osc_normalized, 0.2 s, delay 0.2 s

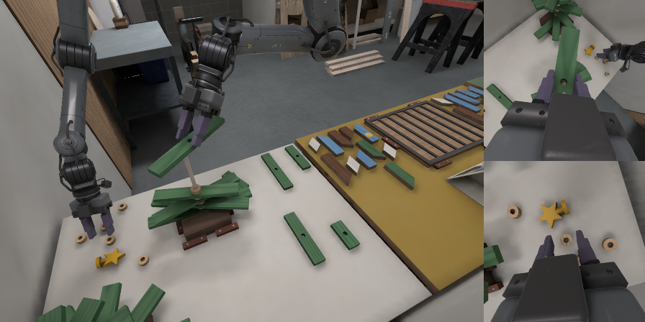R 440 -237 67, 44 24 -87, 48 -88 0, 46. L 254 60 364, 67 -18 -72, -26 -97 0, 39. Base. Camera 610 333 696, -66 -26 -70, -31 95 -6

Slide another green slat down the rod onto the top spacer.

[0.000, 0.000, 0.000, 0.000, 0.000, 0.000, 0.03, 0.004, -0.023, -0.050, 0.000, 0.000, 0.000, 1.00, 0.000, 0.000, 0.000]
